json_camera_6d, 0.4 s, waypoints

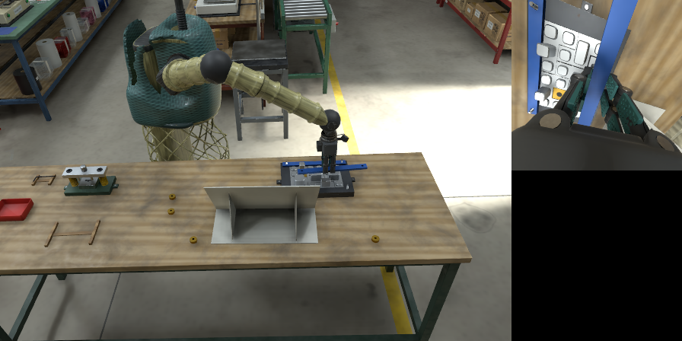R 307 -16 1772, 9 77 63, 2 63 -78, 26. Base. Camera 1276, -5 -77 -64
{"arm": {"position": [0.307, -0.016, 1.772], "rotation": [0.996, -0.081, -0.045, 0.016, 0.629, -0.777], "gripper": 0.026}, "base": [0.000, 0.000, 0.000]}

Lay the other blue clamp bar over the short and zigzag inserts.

{"arm": {"position": [0.306, -0.001, 1.784], "rotation": [0.999, -0.033, -0.039, -0.009, 0.644, -0.765], "gripper": 0.016}, "base": [0.000, 0.000, 0.001]}
